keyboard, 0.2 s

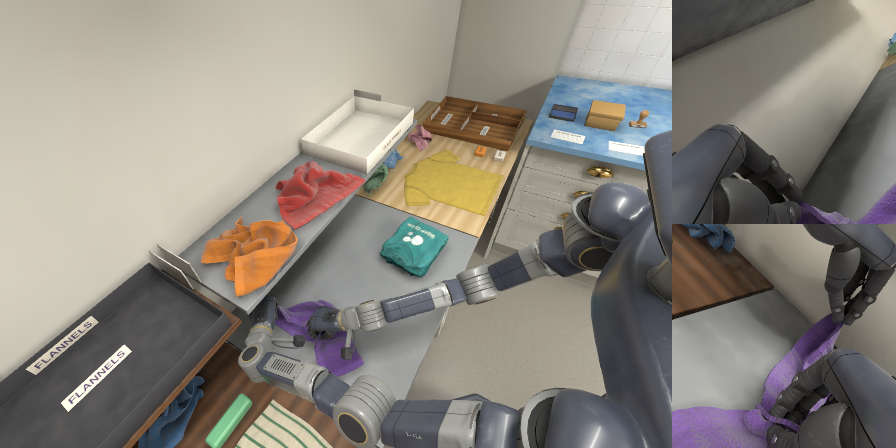R -127 950 464, -21 97 7, -92 -22 31, 3, tips 16 40 123, 20 59 125, 4 58 124, -13 53 122, -28 56 109. L -261 874 527, -7 82 57, 10 57 -81, 0, tips 14 -41 125, 21 -53 126, 4 -53 125, -13 -47 122, -28 -49 110. Base. Camera 978, -6 71 70, 100 8 0

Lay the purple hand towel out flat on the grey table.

R> f2 l1 x3
